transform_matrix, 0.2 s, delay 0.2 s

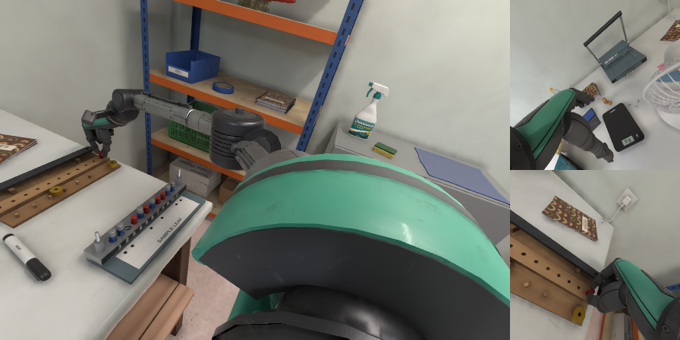R 670 -543 792, 5 -1 -100, 100 -4 5, 2, tips 15 34 125, 16 58 126, 6 44 74, -10 40 66, -22 39 60. L 516 242 1132, 0 0 -100, -100 0 0, 96, tips 15 12 123, 21 -106 124, 4 -106 125, -13 -107 122, -28 -104 102. Base. Head -72 30. Camera 129 -86 1225, 15 -82 -55, -93 -31 22
right matrix: 0.043 0.998 0.049 0.670 0.999 -0.042 -0.011 -0.543 -0.009 0.049 -0.999 0.792; gripper: 0.002; thumb: 0.015 0.034 0.125; index: 0.016 0.058 0.126; middle: 0.006 0.044 0.074; ring: -0.010 0.040 0.066; little: -0.022 0.039 0.060
left matrix: 0.000 -1.000 0.003 0.516 -1.000 0.000 0.000 0.242 0.000 -0.003 -1.000 1.132; gripper: 0.096; thumb: 0.015 0.012 0.123; index: 0.021 -0.106 0.124; middle: 0.004 -0.106 0.125; ring: -0.013 -0.107 0.122; little: -0.028 -0.104 0.102
base: 0.000 0.000 0.000
head: -1.255 0.524

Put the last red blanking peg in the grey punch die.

right matrix: 0.030 0.998 0.048 0.663 1.000 -0.029 -0.010 -0.538 -0.009 0.048 -0.999 0.820; gripper: 0.000; thumb: 0.016 0.044 0.122; index: 0.017 0.049 0.123; middle: 0.006 0.044 0.072; ring: -0.010 0.040 0.063; little: -0.021 0.039 0.058
head: -1.254 0.524
